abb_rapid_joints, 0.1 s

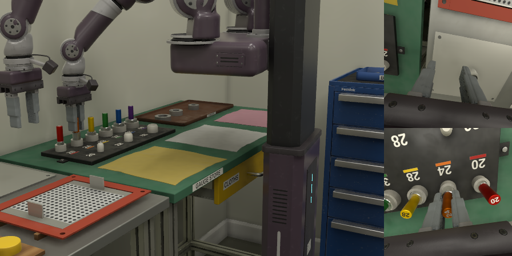R joints -39 68 20 49 0 43 45, 467 138 909, 0 0 -100, 11 99 0, 17. L joints 33 39 26 88 0 28 -39, 409 411 989, -1 -1 -100, 11 99 -1, 44. Torso joints 855. Base. Camera -466 1356 1262, 40 -88 -23, -91 -41 -1
T_ROB_R: MoveAbsJ [-38.7,68.5,19.5,48.7,0.1,43.0,44.8], vmax, fine, tool0;
T_ROB_R: g_MoveTo 17.3;
T_ROB_L: MoveAbsJ [32.6,38.7,25.9,87.8,0.4,28.1,-39.3], vmax, fine, tool0;
T_ROB_L: g_MoveTo 44.2;
Set_torso [854.6];
Set_base [0.0,0.0,0.0];

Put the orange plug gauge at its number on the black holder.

T_ROB_R: MoveAbsJ [-38.8,69.3,19.3,48.1,0.1,42.9,44.9], vmax, fine, tool0;
T_ROB_R: g_MoveTo 0.0;
Set_base [0.1,-0.1,0.0];
